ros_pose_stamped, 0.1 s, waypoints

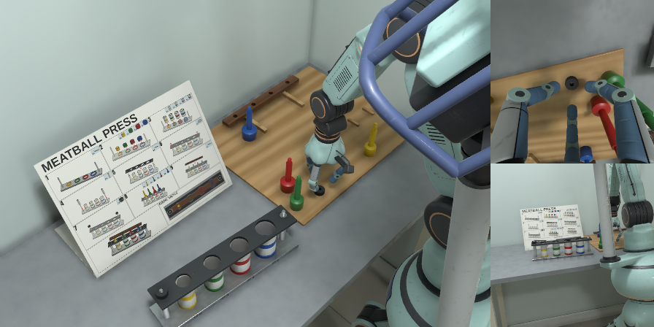R 319 -112 63, 0 0 -100, 82 57 1, 44, tips 0 -30 146, 26 15 147, -26 15 147. Base. Camera -61 787 1128, 39 -57 -73, -83 -56 0
pose: {position: {x: 0.3191, y: -0.1122, z: 0.0630}, orientation: {x: 0.466, y: 0.885, z: 0.003, w: 0.001}}
gripper: {position: 0.0441}
thumb: {thumb_x: 0.0000, thumb_y: -0.0300, thumb_z: 0.1463}
index: {index_x: 0.0263, index_y: 0.0153, index_z: 0.1466}
middle: {middle_x: -0.0259, middle_y: 0.0147, middle_z: 0.1467}
base: {forward: 0.0000, left: 0.0000, turn_left: 0.000}

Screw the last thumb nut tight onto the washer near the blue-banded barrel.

pose: {position: {x: 0.3186, y: -0.1130, z: 0.0299}, orientation: {x: 0.468, y: 0.884, z: 0.003, w: 0.000}}
gripper: {position: 0.0446}
thumb: {thumb_x: 0.0000, thumb_y: -0.0306, thumb_z: 0.1463}
index: {index_x: 0.0269, index_y: 0.0154, index_z: 0.1468}
middle: {middle_x: -0.0260, middle_y: 0.0147, middle_z: 0.1467}
base: {forward: -0.0001, left: -0.0002, turn_left: 0.000}
